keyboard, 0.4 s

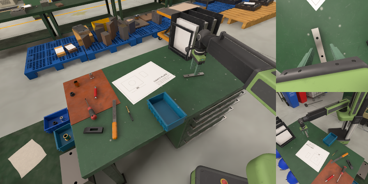R 360 634 773, 0 100 0, -12 0 99, 59. Camera 678, -6 73 68, 100 8 0

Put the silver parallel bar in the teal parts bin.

> s4
